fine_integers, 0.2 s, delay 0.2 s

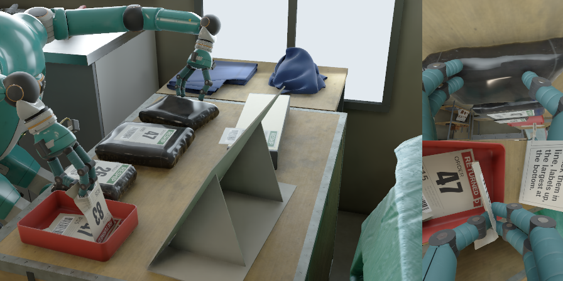R 462 -588 134, 46 -14 -88, 85 -23 48, 0, tips 0 -4 144, 12 5 145, -12 0 144. L 621 109 63, -26 -44 -86, 80 -59 6, 71, tips 0 45 146, 12 -43 147, -12 -44 147. Base. Camera 794 -1515 713, -6 89 -45, 100 5 -3
46208,-58765,13370,21576,16412,4056,0,0,-414,14359,1151,491,14512,-1152,23,14448,62128,10945,6310,24877,12314,-6472,7057,0,4452,14559,1151,-4279,14660,-1152,-4352,14654,0,0,0

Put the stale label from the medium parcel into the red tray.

45806,-58584,12293,21889,16604,3825,0,0,1571,13146,1152,-1611,13257,-1151,-388,14289,61983,10920,4806,24966,12371,-6415,5586,0,3959,14568,1152,-4171,14671,-1152,-4199,14762,22,11,2
